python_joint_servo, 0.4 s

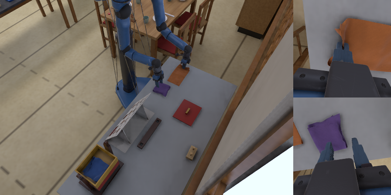R joints 4 -9 111 1 -92 -3, 415 -236 142, 18 0 -98, -1 -100 0, 44. L joints -8 6 73 1 -80 7, 460 161 24, 0 -2 -100, 0 -100 2, 2. Torso joints 832. Base. Camera 947 -1230 1531, -32 48 -82, 83 55 0
right.servo_j([0.065, -0.163, 1.944, 0.009, -1.600, -0.058])
right.gripper.move(0.044)
left.servo_j([-0.135, 0.113, 1.282, 0.016, -1.394, 0.130])
left.gripper.move(0.002)
torso.move(0.832)
base.move(0.000, 0.000, 0.000)

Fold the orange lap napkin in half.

left.servo_j([-0.163, 0.098, 1.382, 0.001, -1.480, 0.156])
left.gripper.move(0.000)
